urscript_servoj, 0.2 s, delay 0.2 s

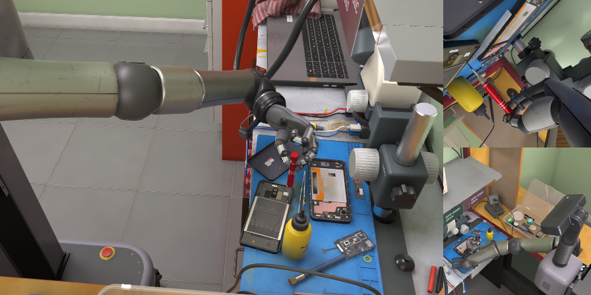R joints 74 -22 56 32 30 107 -151, 567 -17 120, -8 -100 -4, 100 -8 -5, 5, tips 12 30 104, 20 49 106, 4 48 106, -9 36 46. Torso joints 742. Camera 487 -531 654, -6 71 -70, 100 9 0
servoj([1.2924, -0.3815, 0.9786, 0.5527, 0.5182, 1.8732, -2.6341])
rq_move(238)
set_thumb([0.012, 0.030, 0.104])
set_index([0.020, 0.049, 0.106])
set_middle([0.004, 0.048, 0.106])
set_ring([-0.009, 0.036, 0.046])
set_torso([0.742])

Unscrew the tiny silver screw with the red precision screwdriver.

servoj([1.2906, -0.3784, 0.9777, 0.5608, 0.5181, 1.8776, -2.6283])
rq_move(255)
set_thumb([0.014, 0.046, 0.099])
set_index([0.018, 0.039, 0.102])
set_middle([0.005, 0.040, 0.102])
